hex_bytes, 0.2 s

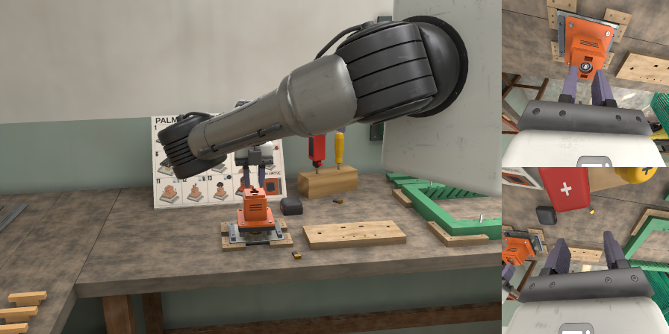R 236 328 1304, 0 100 1, 91 0 41, 56. L -2 402 1070, 0 100 -1, 100 0 10, 26. Base. Camera 564, -1 32 95, 100 2 0

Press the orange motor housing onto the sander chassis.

7028089C680080080067F81780C889800800800B9F800800800
